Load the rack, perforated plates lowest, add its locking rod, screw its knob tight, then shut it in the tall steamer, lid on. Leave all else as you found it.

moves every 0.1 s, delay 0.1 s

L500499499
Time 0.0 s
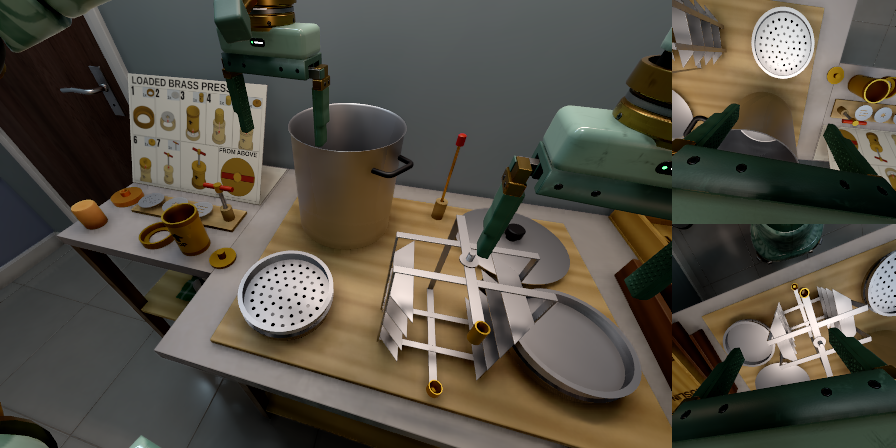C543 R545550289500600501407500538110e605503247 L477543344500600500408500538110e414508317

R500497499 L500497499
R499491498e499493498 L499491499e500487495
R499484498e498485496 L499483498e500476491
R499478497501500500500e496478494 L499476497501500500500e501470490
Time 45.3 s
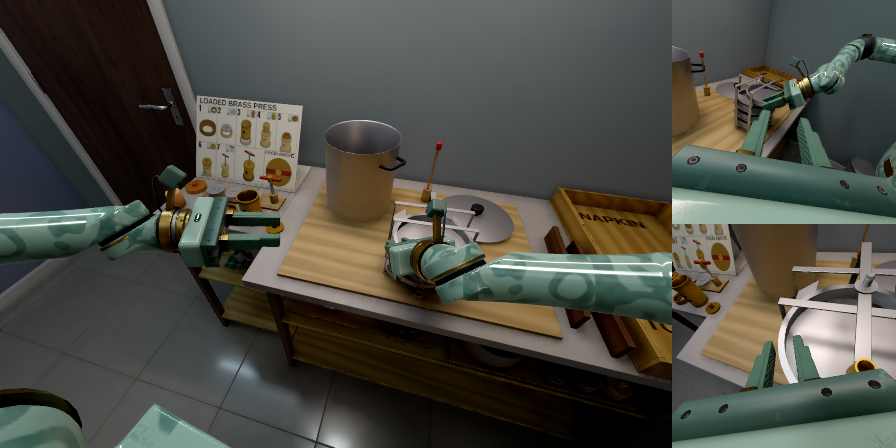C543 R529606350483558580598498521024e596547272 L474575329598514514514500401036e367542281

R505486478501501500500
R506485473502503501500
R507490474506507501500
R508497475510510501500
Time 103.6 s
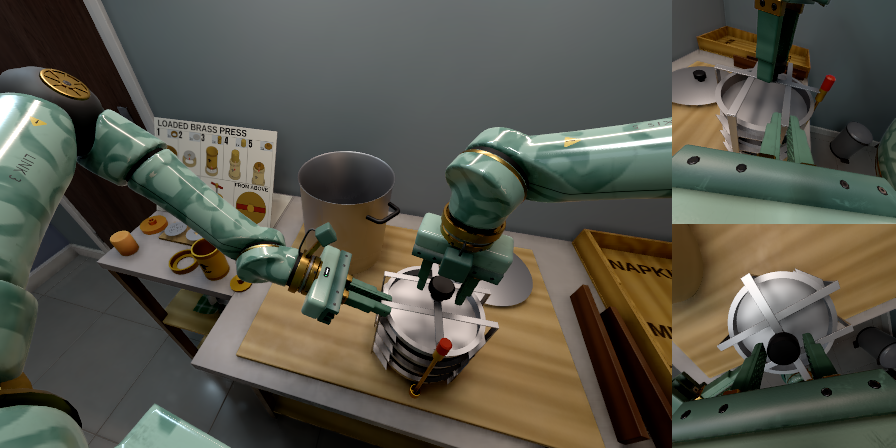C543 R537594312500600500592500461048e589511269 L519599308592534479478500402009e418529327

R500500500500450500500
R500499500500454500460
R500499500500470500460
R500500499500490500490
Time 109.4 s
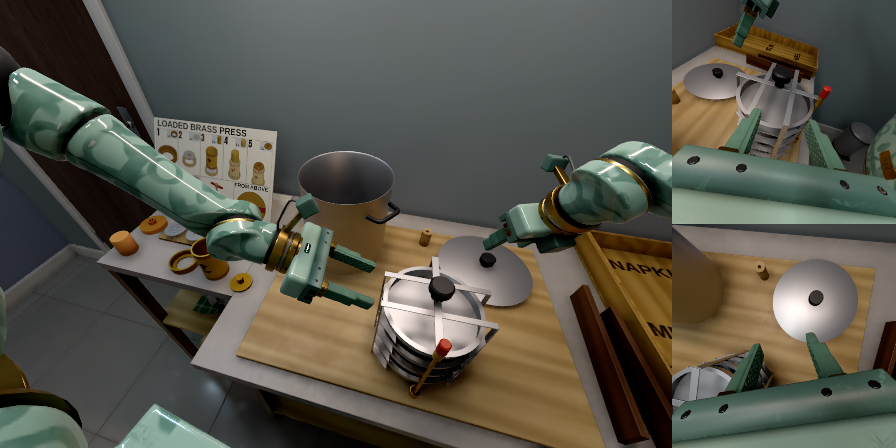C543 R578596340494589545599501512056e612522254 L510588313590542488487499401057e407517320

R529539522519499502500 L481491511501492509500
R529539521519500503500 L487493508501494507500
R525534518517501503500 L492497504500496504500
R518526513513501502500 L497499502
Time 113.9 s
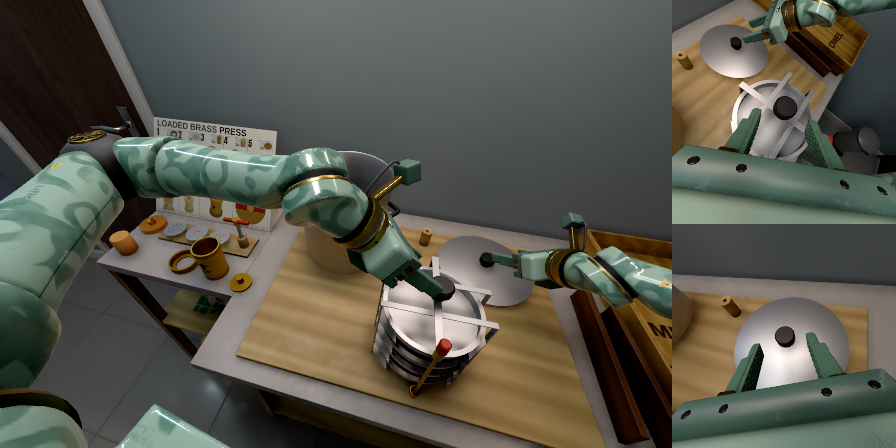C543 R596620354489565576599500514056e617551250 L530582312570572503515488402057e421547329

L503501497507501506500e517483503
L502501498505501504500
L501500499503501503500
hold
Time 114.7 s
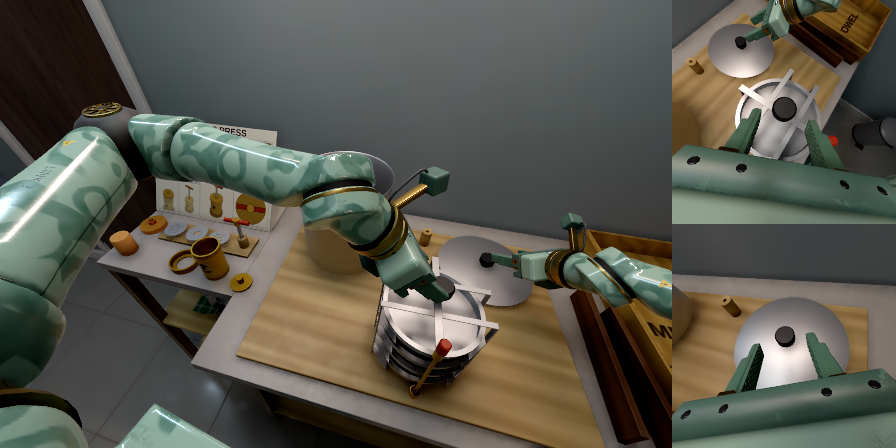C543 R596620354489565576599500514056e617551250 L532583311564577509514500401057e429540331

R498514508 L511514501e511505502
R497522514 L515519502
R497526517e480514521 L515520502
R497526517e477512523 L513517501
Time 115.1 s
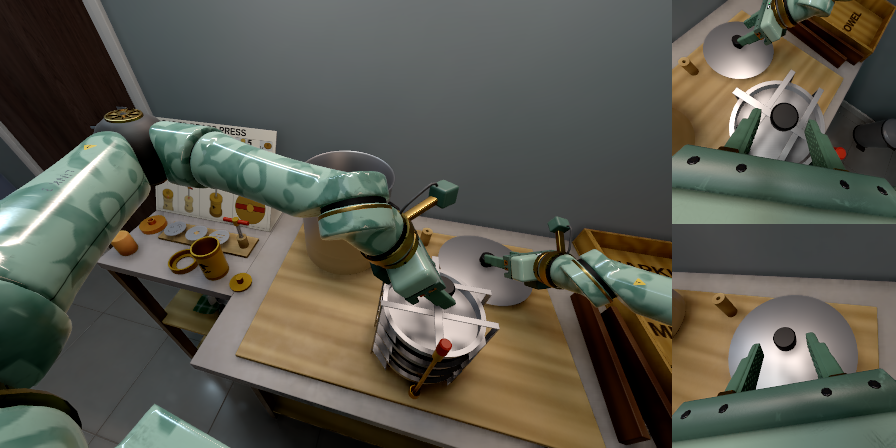C543 R595627359489565576599500514056e614554254 L537589311564577509514500401057e433542331

R497521515e478508521 L510512501
R498516512e479503520 L506507501
R499511510 L503503500500500500460
R500504507 L501501499500500500460
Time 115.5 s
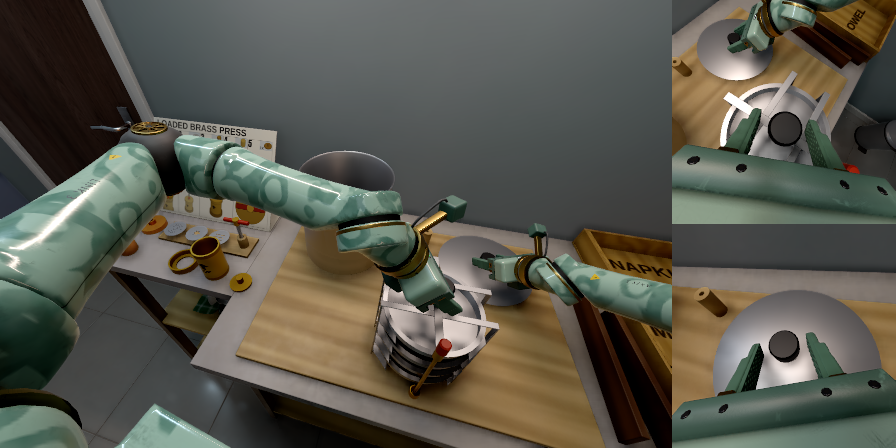C543 R593636365489564576599500514056e604558263 L541594312564577509514500401057e438546331

R500502503500500500460 L500500499500500500460
R500501501500501500460 L500500500500500500490
R500500500500501500460 L500500500500500500490
R501500499500500500490 L500500500500499500490
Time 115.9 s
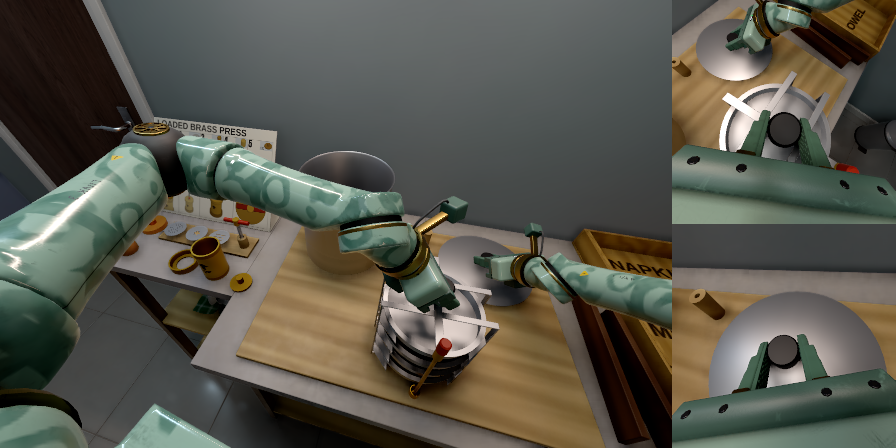C543 R593637366489564576599500513035e600557267 L541594312564577509514500401036e439546331

R501500500500500500490
R500500500500500500490 L500500500500500500500
hold
hold
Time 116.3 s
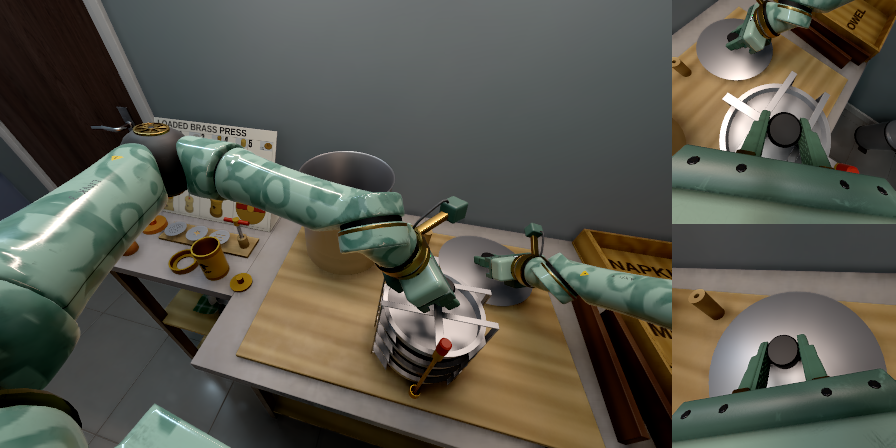C543 R594637366489564576599500514035e600557267 L541594312564577509514500401036e439546332

hold
R500491500 L500490500
R500481500 L500479500
R499465500 L500461499
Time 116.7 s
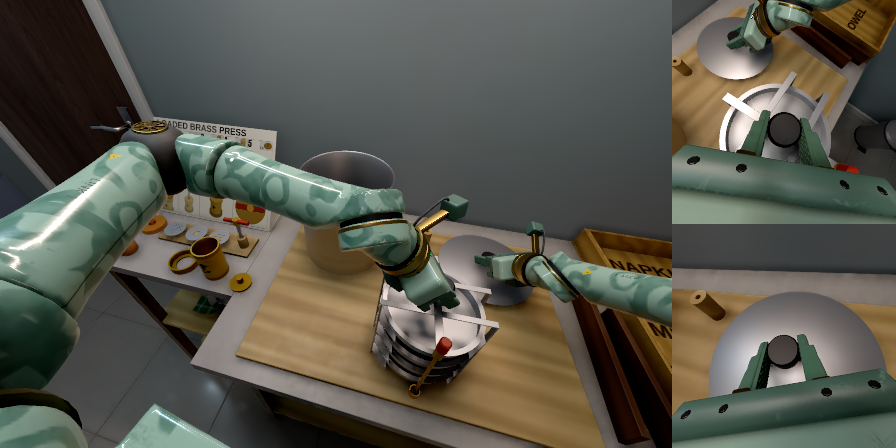C543 R594635366489564576599500514035e601556267 L541592312563577509514500401036e438545331

R498455498 L499448498
R499448498 L499442498500501499500
R499448499e510464492 L499443499
R499448500e511472489 L499442500501501499500
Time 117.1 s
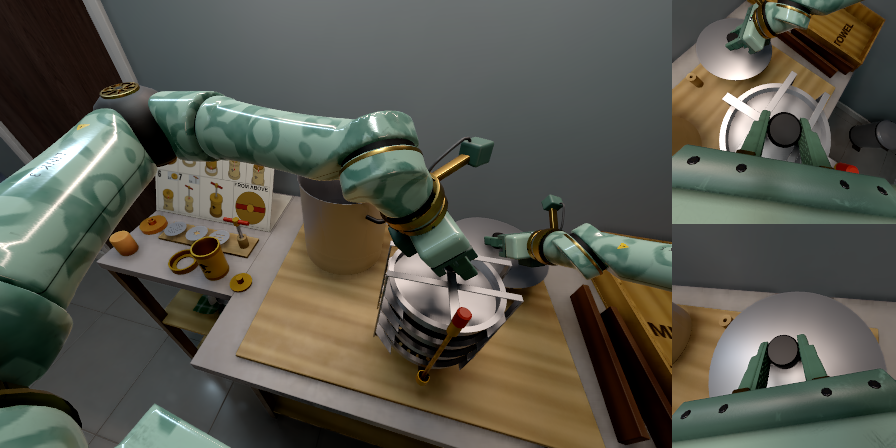C543 R594616366490564576599500514035e606544264 L541572312563577508513499401036e438534331

R498448499e513481486 L500442499501501499500
R499447499e511482486 L500442500
R499448499e507480489 L498444503
R499448500e504479491 L493447513501499499500
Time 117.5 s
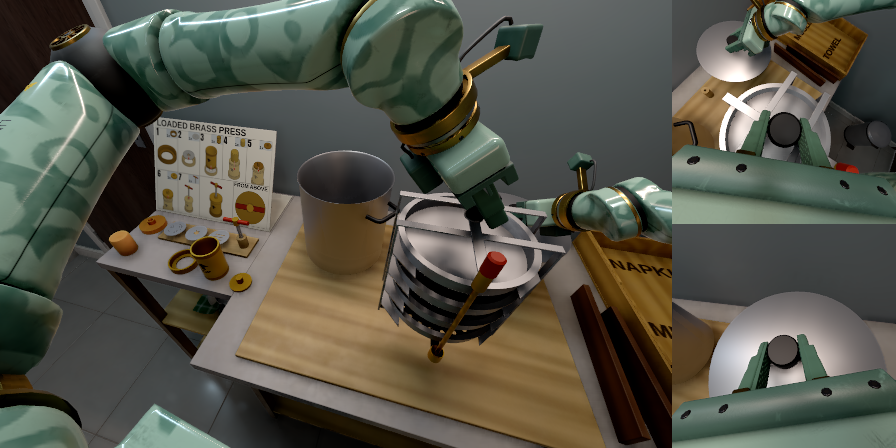C543 R594594366490565576599500513035e611534258 L541548312563577507512500401036e438521329

R499453500e502480492 L488453523500496500500
R499462500e501482495 L483459534500494499500
R499475499 L480469540501493499500
R499487500 L478480545501492500500
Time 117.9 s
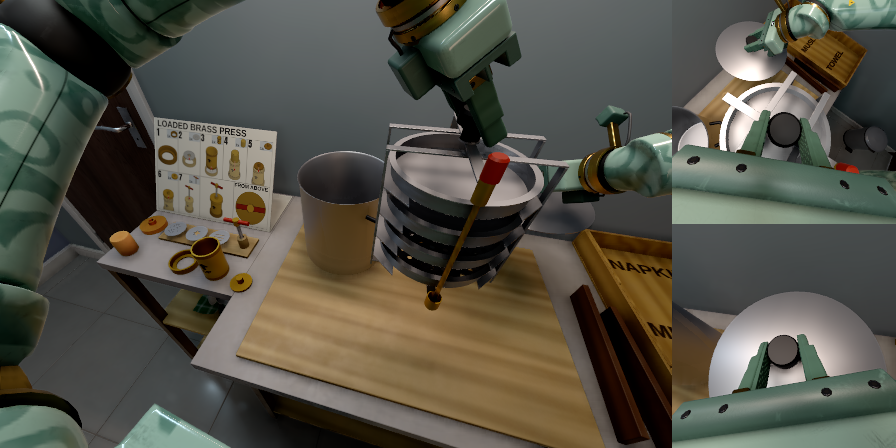C543 R593577366490564576599500514035e612525255 L535530324563577511518500402036e434512326

R500494500 L477489547500492500500
L476495547500493499500
L475497549500493499500
L475498548501493500500
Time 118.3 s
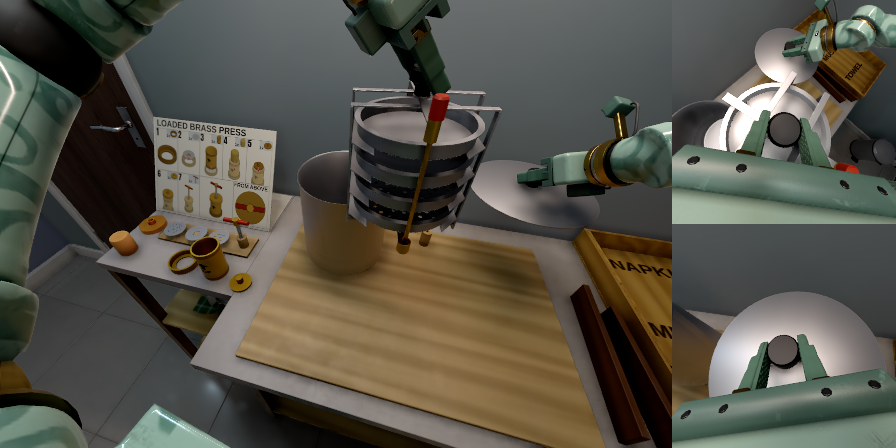C543 R594574366490564576599500514035e612524254 L526526345562577518528500404036e427513325

L476498547501493500500
L476497548500492500500
L476498548500492500500
L476497547501493500500
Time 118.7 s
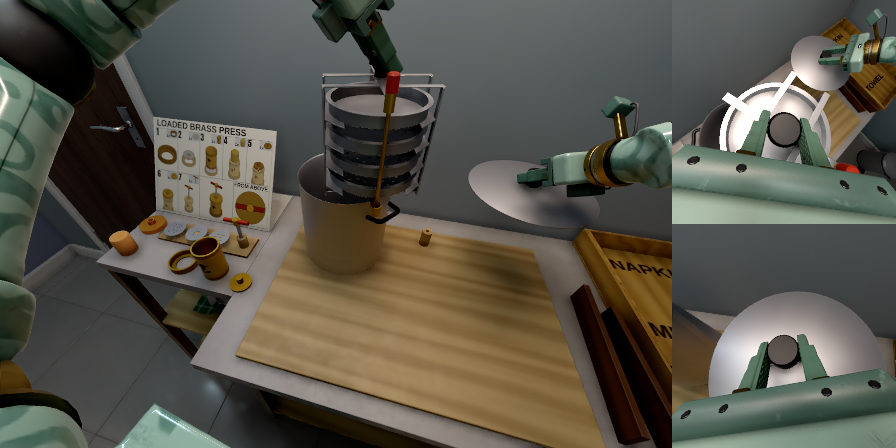C543 R594575366490564576599500513035e612524254 L515526367559577524538499408036e424515325

L477497544501493500500
L482497534500495500500
L488497522500496500500
L495496509
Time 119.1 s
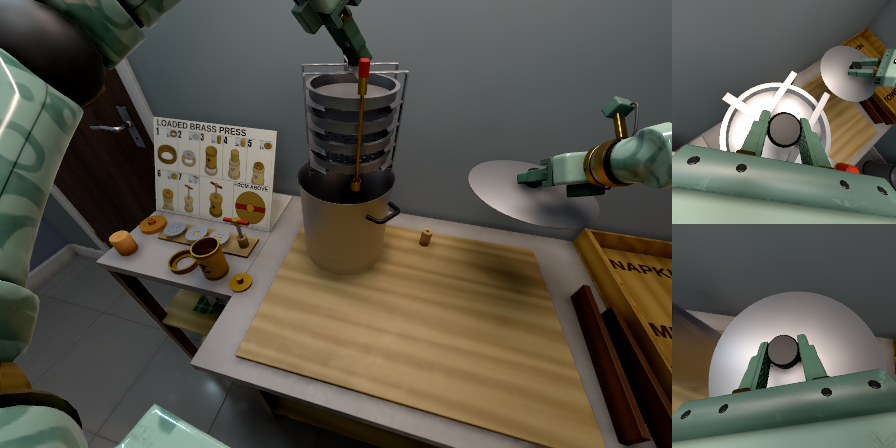C543 R594575366490564576599500513035e612524254 L507526385557577529546500411036e426515325

L499496501
hold
hold
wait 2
R499497497 L499496496
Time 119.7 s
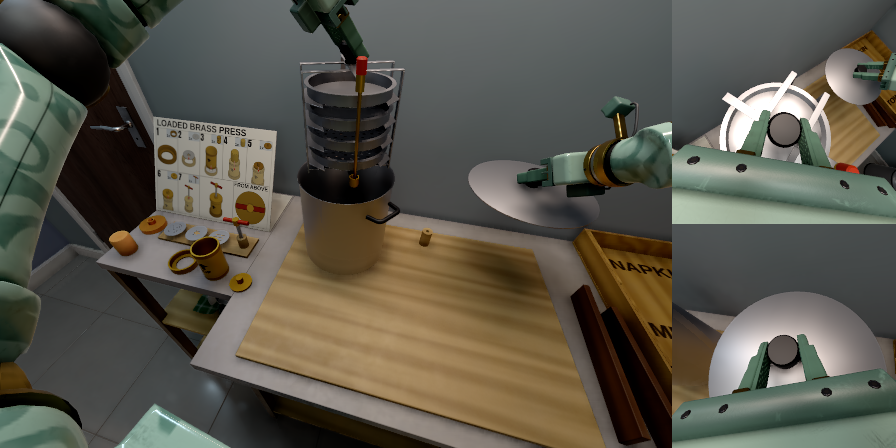C543 R594575366490564576599500514035e612524254 L506526387556577530547500412036e427515325

L499495495
R500497497
hold
hold
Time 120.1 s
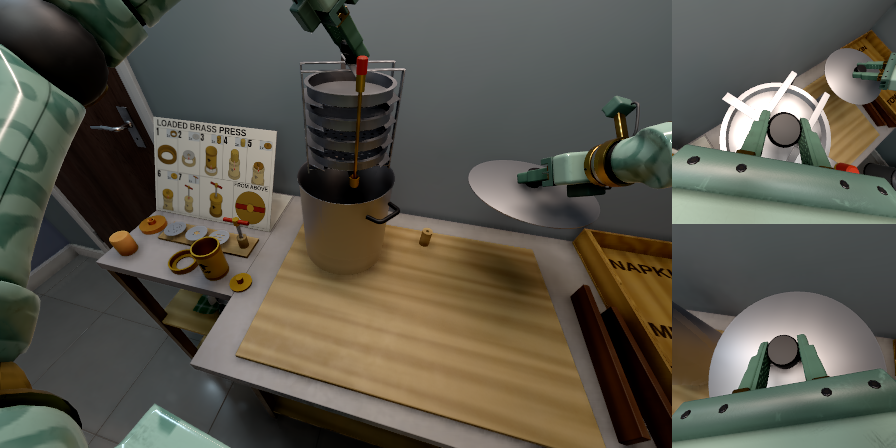C543 R593574366490564576599500514035e612524254 L506526386556577530547500412036e427515325

hold
L498503497
L496510496
L496517497
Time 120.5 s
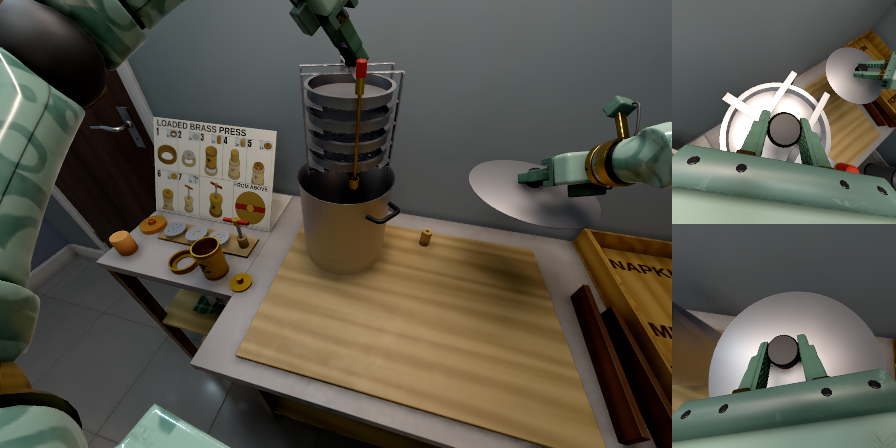C543 R594574366490564576599500514035e612524254 L506528386556577530547500412036e426515326

L498521497
L499528497
L499534497
L498541498
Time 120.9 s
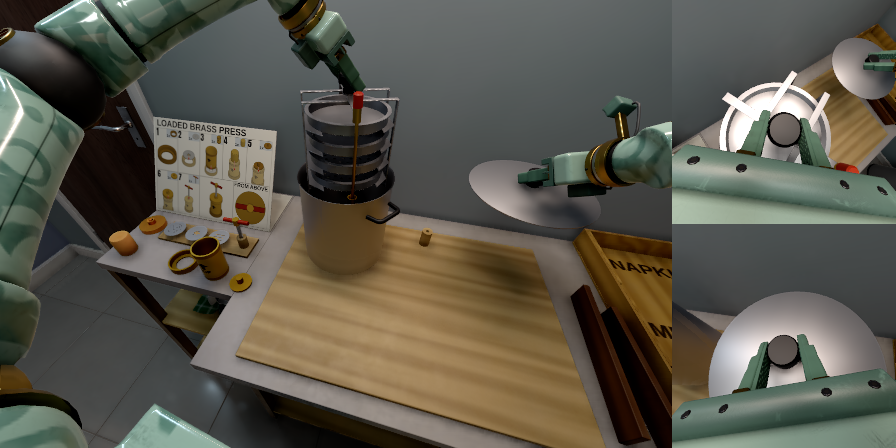C543 R594574366490564576599500514035e612524254 L505540386556577530547500412036e422521326

L498546498
L499549497
L499549497
L499549497
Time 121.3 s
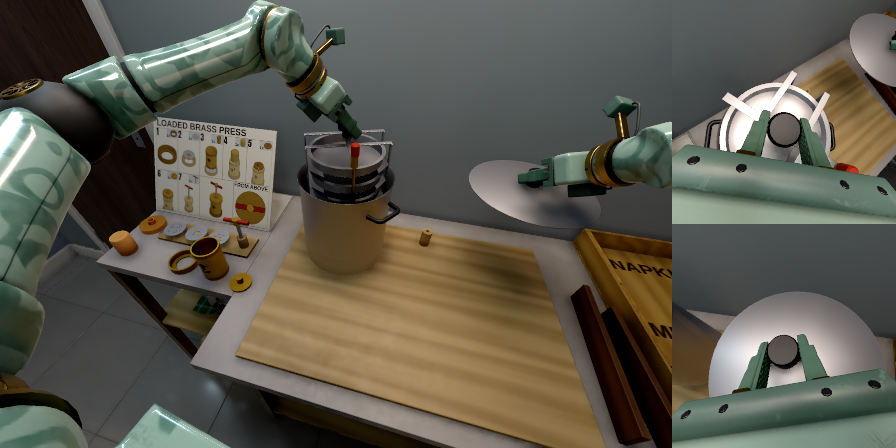C543 R594574366490564576599500514035e612524254 L506562386556577530547500412036e417532327

L498548497
L499541498e497518499
L499533498e498514499
L499523497e500511500
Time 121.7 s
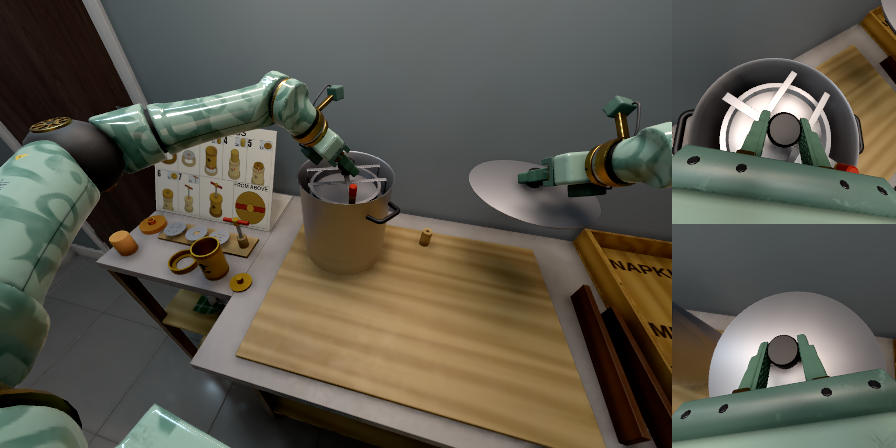C543 R594574366490564576599500513035e612524254 L506583386556577530547500412036e416543327

L499516497e499508499
L499512498e499505499
L499511498e499505499
L499504499e500503500
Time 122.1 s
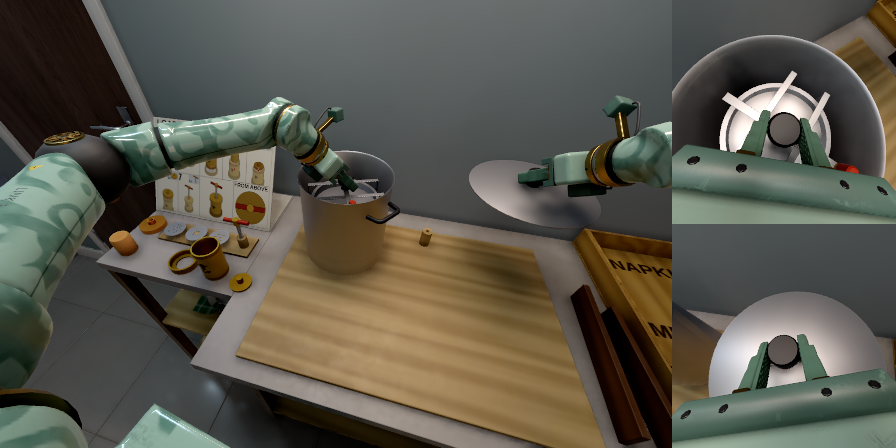C543 R594574366490564576599500513035e612524254 L505592386556577530547500412036e416547327

Le500501500
L498499498
hold
L499499498
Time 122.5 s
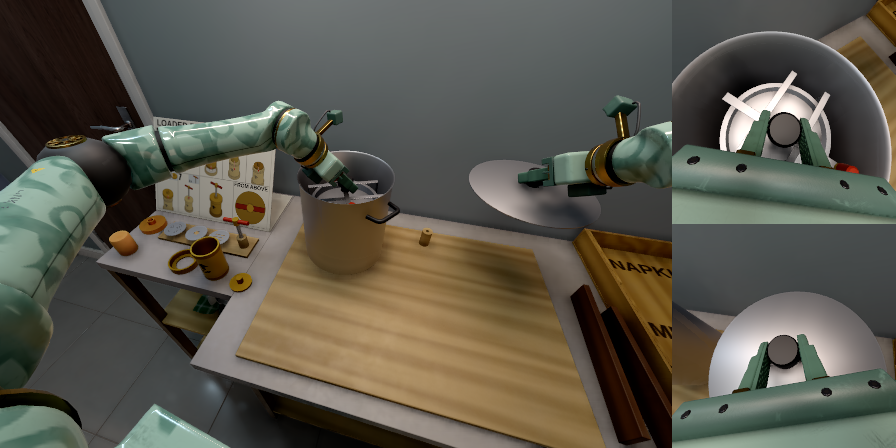C543 R593574366490564576599500514035e612524254 L505593386557576530547500412036e415548327

hold
hold
hold
hold
hold
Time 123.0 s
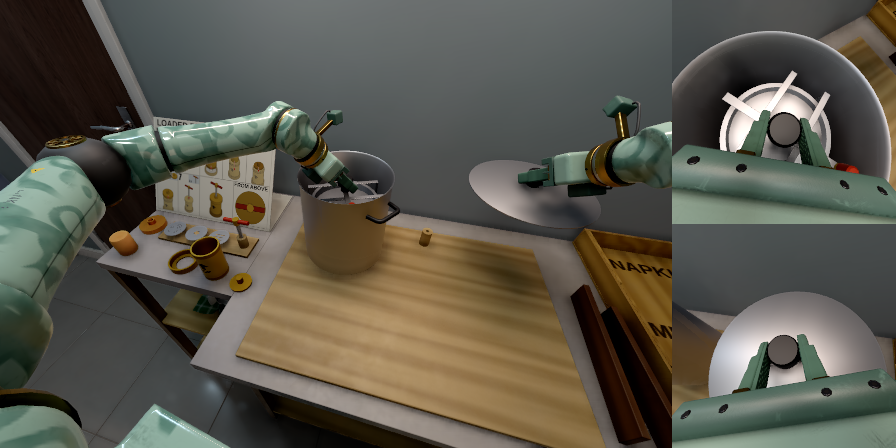C543 R594574366490564576599500513035e612524254 L505593386557577531547500412036e415548327

R498498499 L499499499500500500518
R489498501500499500500 L500502499
R478498504500498500500 L499500499
R464498508500497500500 L496491497
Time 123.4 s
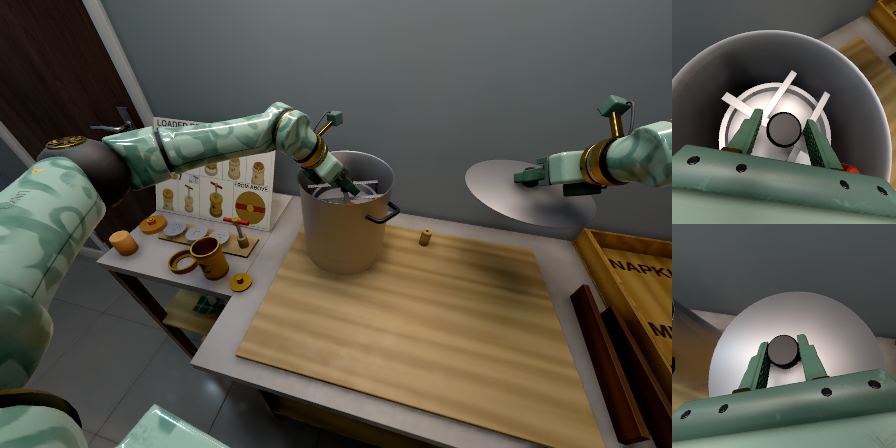C543 R590574367489565576599500515035e612523255 L505593386557576531547500412054e415548327

R453498511501496500500 L490480495
R447497512501496500500 L481470492500501500500
R446497511500496500500e474493521 L473463491500503499500
R447497511500496500500e472494521 L463469492501506496500
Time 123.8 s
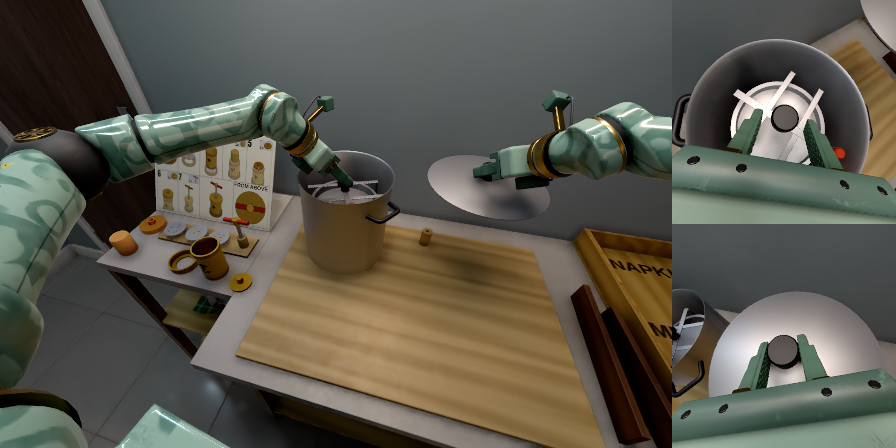C543 R570574372485564575598500520035e604522263 L500584384557576530547500412054e410545326

R446498512500495500500e469497522 L454477494502509495500
R446499512500495500500e470502520 L450483496502510494500
R446497512501496500500e468503520 L449484496502511494500
R446497511501496500500e466504519 L449485495502511494500
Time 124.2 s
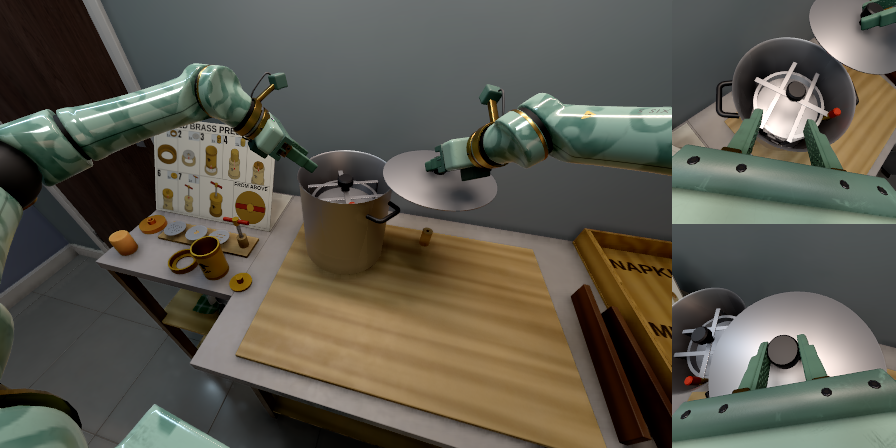C543 R546573377479565573596500527035e591520272 L480573381566571525535500406054e395543317

R446497511501495500500e462505519 L451485495502510494500
R447498512500495500500 L461488496501508495500
R447498512500496500500 L473492498500505497500
R448498512500496500500 L487495499500503499500
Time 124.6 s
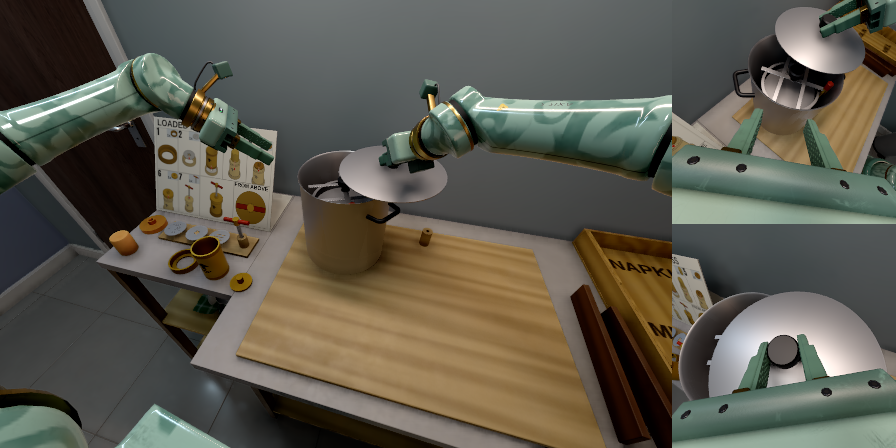C543 R523573383475565572594500533035e575523280 L461568380574565517523500403054e385543309

R451498511501496501500
R461498508501497501500
R474498505501498500500
R487498503
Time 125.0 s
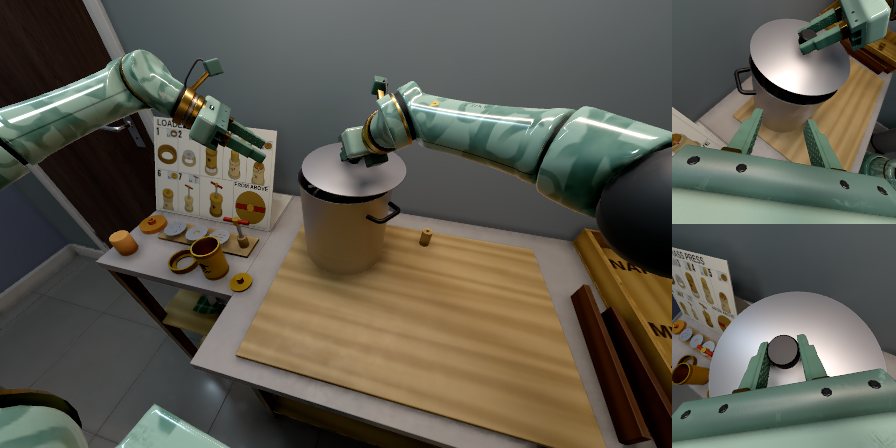C543 R503573387471564571592500538035e556530285 L459568380575564516521500402054e384543308

R497499500500499500500
hold
hold
hold
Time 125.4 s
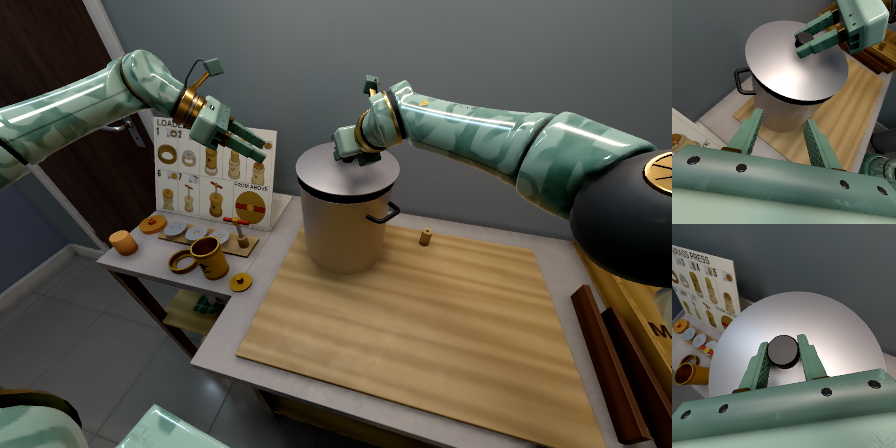C543 R501573388470564570592500539035e552531285 L459568380575565516521500402054e384543308

hold
R500499500 L500500500
R500499501 L500500501
hold
hold
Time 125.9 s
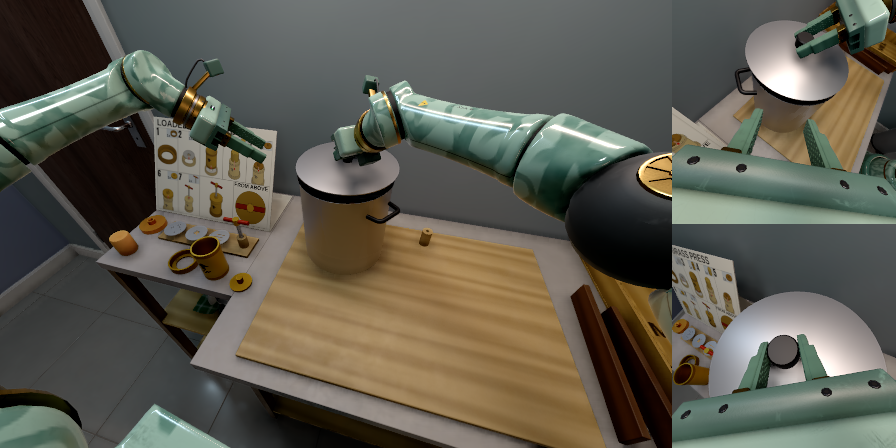C543 R501573388470564570592500539035e551532285 L459568380575564516521500402054e385543308

hold
R500502497
R499506496
R499507497
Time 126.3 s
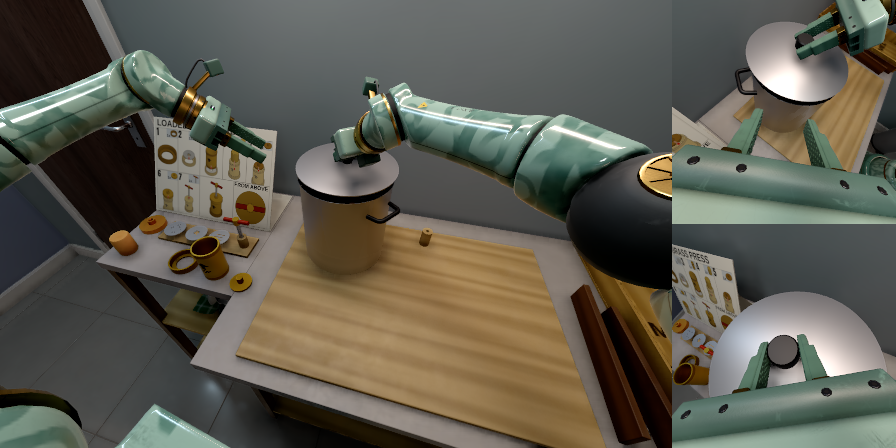C543 R501574388470564570592500539035e552532285 L459568380575564516521500402054e385543308

R499508498
R500507499
R500506499
R501503499
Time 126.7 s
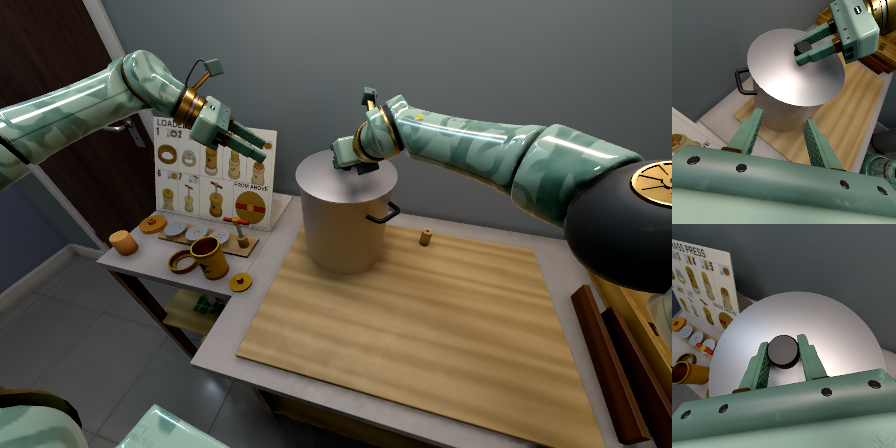C543 R500578387470564570592500539035e552534285 L459568380575564516521500402054e385543308

hold
hold
L500500500
R500503500500500500525
R500501500
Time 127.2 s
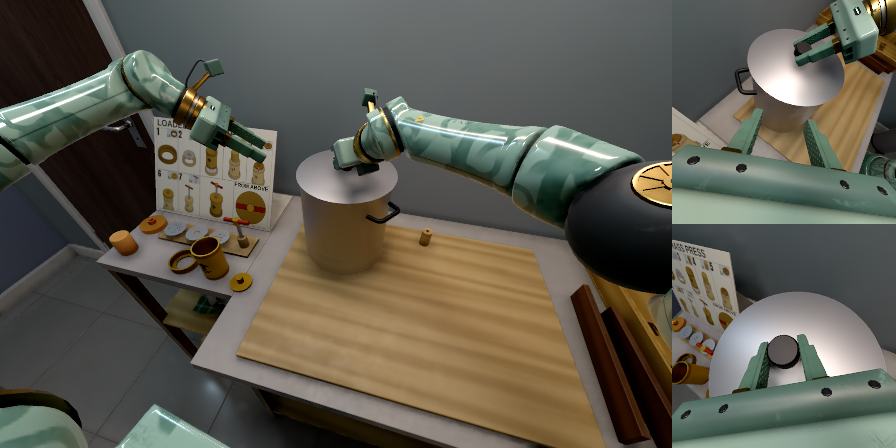C543 R501578387470564571592500539035e553534286 L459568380575564516521500402054e385543309

R500497499
R502492495
R505487489
R509480480
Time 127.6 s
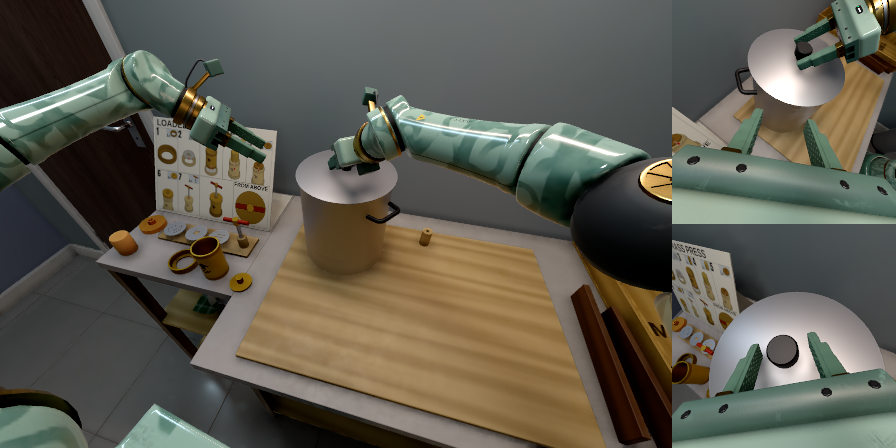C543 R501577386470564571592500539060e554532285 L459568380575564516521500402054e385543308

R512474472
R514474466
R515477462
R516479462
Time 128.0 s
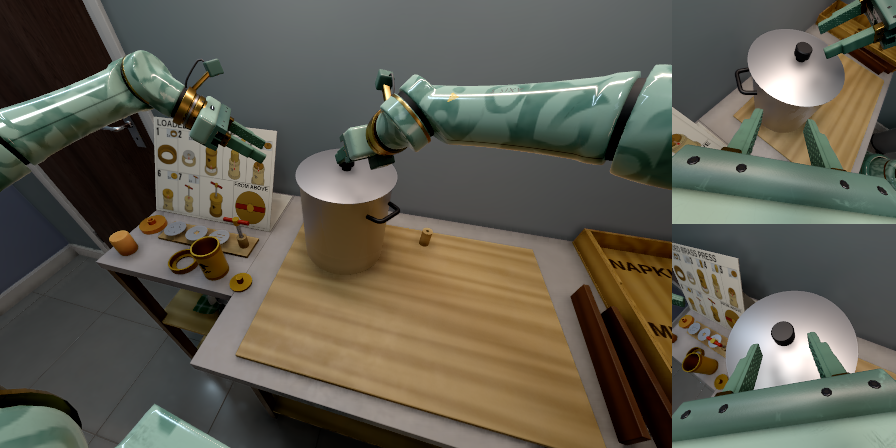C543 R506567376470564571592500539060e567517281 L459568380575564516521500402054e385543308

R515482464
R511487472
R508491481
R504495490e505491493
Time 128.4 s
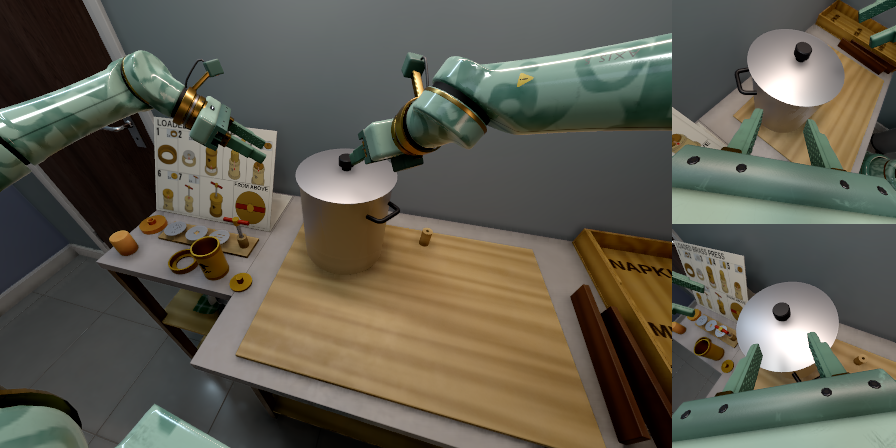C543 R512560361470564571592500539060e578506272 L459568380575564516521500402054e384543309

hold
hold
R500500500500501500500
hold
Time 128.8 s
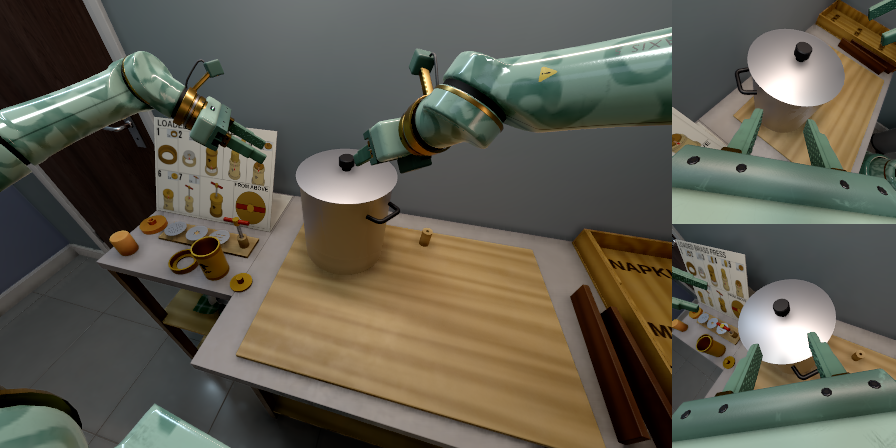C543 R513559359470564570592500539060e579504271 L459568381575564516521500402054e385543309

hold
hold
hold
hold
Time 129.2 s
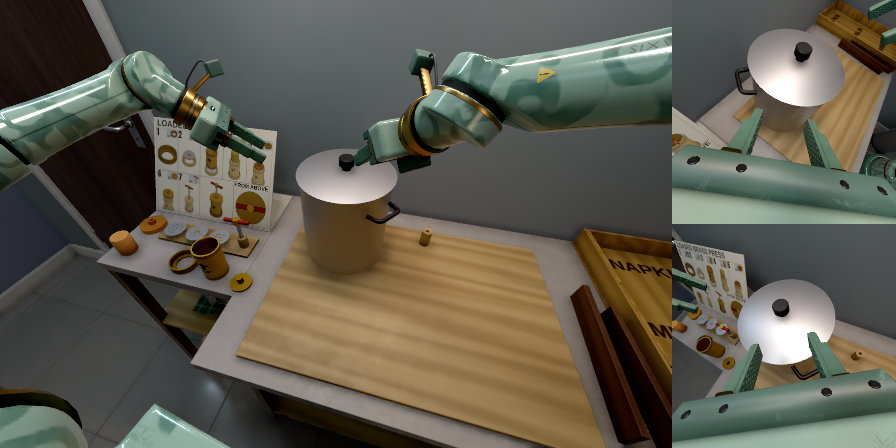C543 R513559359470564571592500539060e579503271 L459568381575564516521500402054e385543309

hold
hold
hold
hold
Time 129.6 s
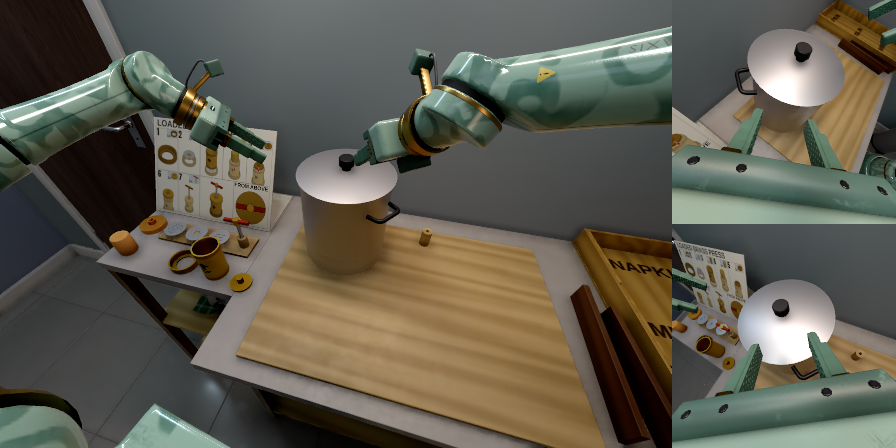C543 R513559359470564571592500539060e579503271 L459568381575564516521500402054e385543309

hold
hold
hold
hold
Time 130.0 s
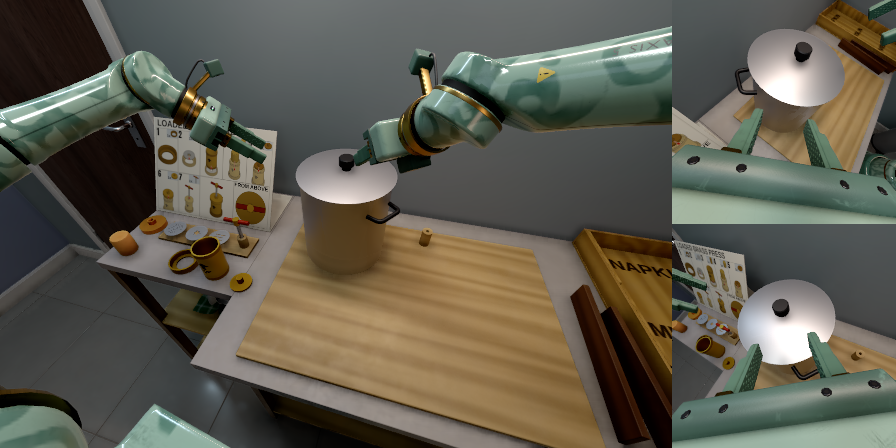C543 R513559359470564571592500539060e579503271 L459568381575564516521500402054e385543309

done
